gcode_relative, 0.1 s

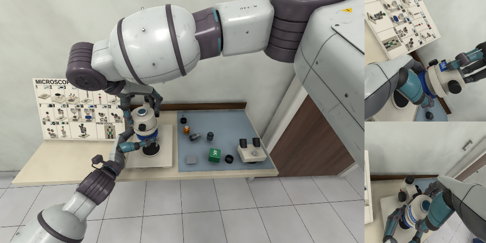R 688 120 976, 1 0 -100, 65 -76 1, 80, tips 23 7 153, 34 108 155, 9 107 154. L 681 125 868, 52 -85 -2, -84 -52 17, 86, tips 21 -11 156, 34 -114 157, 9 -121 155. Base. Head -3 43. Camera 232 -4 1352, 73 -4 -68, -5 -100 0

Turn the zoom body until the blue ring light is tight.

T1 G91 G1 X-0.5 Y0.0 Z1.2 A0.0 B0.0 C0.9 S67.1
T1 M100 (thumb) 0.5 -6.6 0.0
T1 M100 (index) 0.5 3.1 0.0
T1 M100 (middle) 0.0 3.6 0.5
T2 G91 G1 X0.0 Y0.0 Z0.0 A0.0 B0.0 C0.0 S70.7
